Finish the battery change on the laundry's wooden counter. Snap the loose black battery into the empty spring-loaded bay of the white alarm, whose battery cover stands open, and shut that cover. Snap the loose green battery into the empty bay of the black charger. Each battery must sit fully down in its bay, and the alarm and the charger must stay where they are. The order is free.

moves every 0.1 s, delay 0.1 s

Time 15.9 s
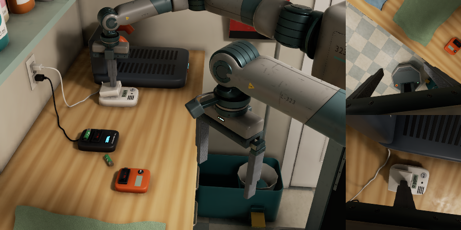C535 R437705592498600500600502495000e519621616 L523653409500600500436500576128e593596361

R503509500
R502508500
R502509500
hold
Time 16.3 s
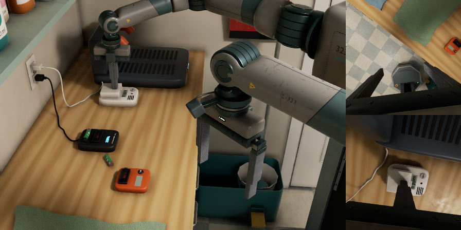C535 R438707592498600500600502495000e519621615 L523653409500600500436500576128e592596361

hold
hold
R501501499500504500500e500504498
R502494496500509500500
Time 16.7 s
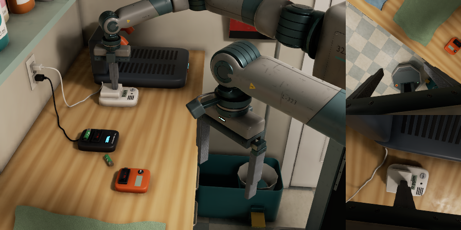C535 R438707592499600500600501494000e519621615 L523653409500600500435500576128e592597361

R502485486500519500500
R503477473499529500500
R504477456499540500500
R505483442499548500530
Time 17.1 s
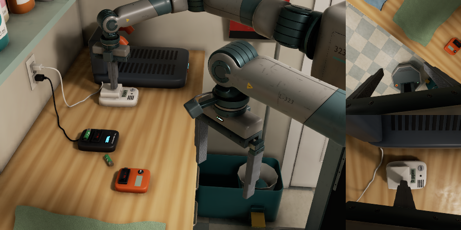C535 R438701582499600500591501459000e518621615 L523653409500600500435500576128e593596361

R505491433500552500500
R504496429500553500500
R504498428499553500500 L501500500
R504498428499553500500
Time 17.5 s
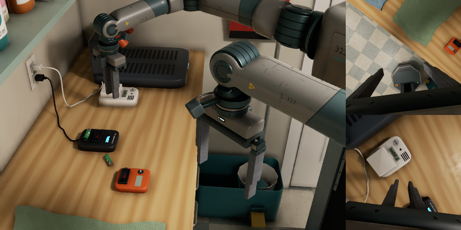C535 R439700559499600501552501414030e510619608 L523653409500600500436500576128e593596361

R505498428499553500500e468487466 Le498502501
R506497427499554500500e467486461 Le499498501
R505497426499555500500e467486458
R505497426499556500500e467487454
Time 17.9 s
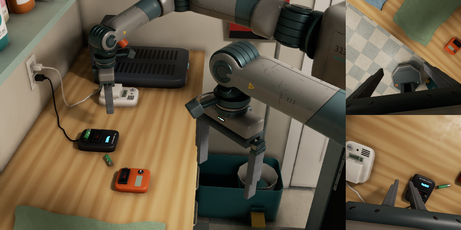C535 R440700537500600501500501400030e500615596 L523653409500600500435500576128e593596361

R505498426499556500500
R505501428499555500500
R505505432500553500500
R504511443500547500500
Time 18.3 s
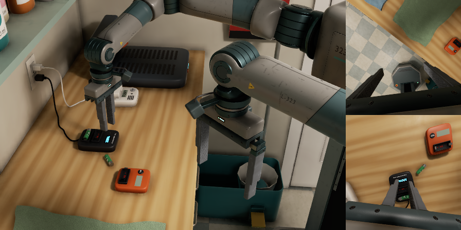C535 R442701510500600501435500424030e490611580 L523653409500600500436500576128e593596361

R504516456499540500500
R503517471499529500500e488503472
R503515482499520500500e492502480
R502508491500511500500
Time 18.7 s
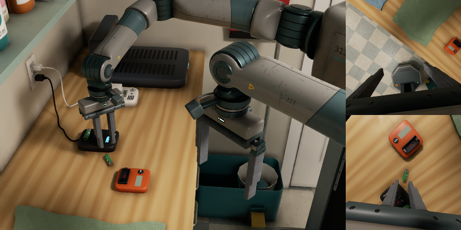C535 R442707500500600500413501450030e485612570 L523653409500600500436500576128e593596361

R502503496
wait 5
R501499500
hold
R501499501
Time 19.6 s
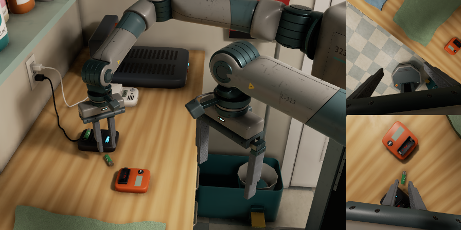C535 R442707500501600500412501452030e485612568 L523653409500600500435500576128e593596361

hold
hold
hold
R502503499
R502508499500500501500
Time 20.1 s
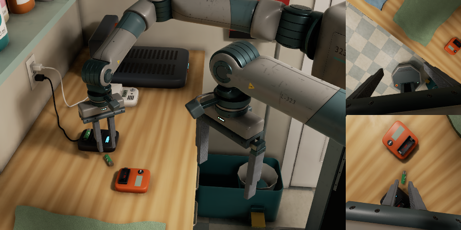C535 R442708500501600500412501452030e485612568 L523653409500600500436500576128e593596361

R502516499
R502521499
R502522500
R502519499
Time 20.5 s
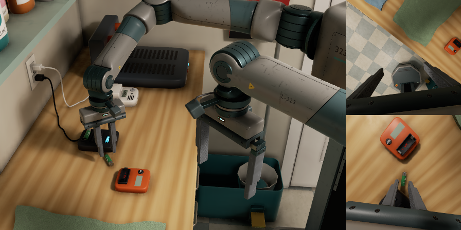C535 R443714500500600500412500452030e484615567 L523653409500600500436500576128e593596361

R502514500
R501509500
R501505500
hold
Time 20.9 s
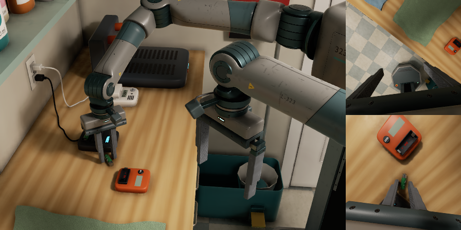C535 R443718500500600500412500452030e484616566 L523653409500600500436500576128e593596361

hold
hold
R502498500499500500470
hold
hold
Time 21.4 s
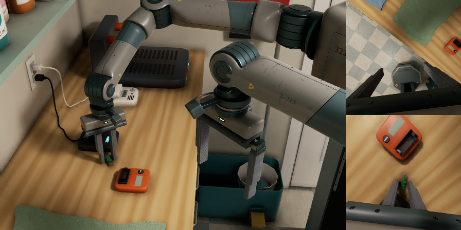C535 R443719500500600500412500452013e484617567 L523653409500600500436500576128e593596361

hold
R501497500
R501492500500498500500
R501485501500494500500
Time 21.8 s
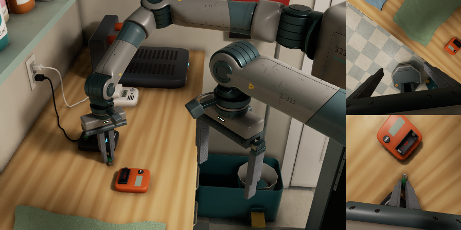C535 R443718500500600500412500452013e484616567 L523653409500600500436500576128e593596361

R500475502499488501500
R499467504498481501500
R497467506497470501500
R496472509496459502500e506492514
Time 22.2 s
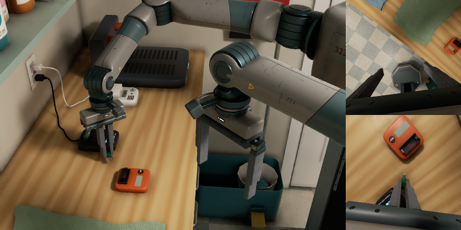C535 R442710500499600498421498439013e486614571 L523653409500600500436500576128e593596361

R495481511495449503500
R494486513494443504500
R493490514494440506500
R492491514494439507500
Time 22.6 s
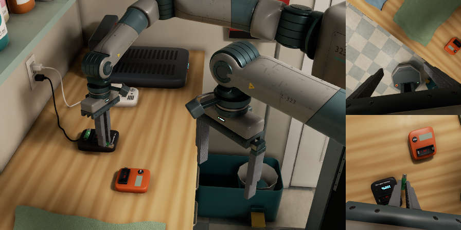C535 R440704504499600492467492406013e489613578 L523653409500600500436500576128e593596361

R493492515494438509500
R493492514495438510500e507502513
R493492515495438511500
R493491514495439512500
